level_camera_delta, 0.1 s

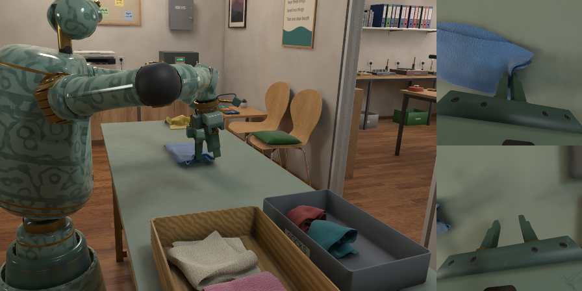R -5 327 1089, 15 98 8, 35 2 -94, 41. L -64 432 1372, -4 99 15, 28 15 -95, 8. Base. Camera 469, 1 28 96, 100 -2 0

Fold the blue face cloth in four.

R500500500 L498481507492500497499 B500500500
